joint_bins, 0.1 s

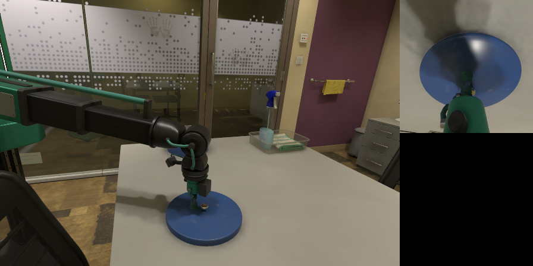R joints -16 83 137 159 0 -83 16, 790 212 16, 0 0 -100, 0 100 0, 0. Torso joints 554. Camera 1024 -225 391, -43 85 -31, 88 47 4

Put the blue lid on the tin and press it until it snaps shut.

128 131 127 127 128 126 128 0 128
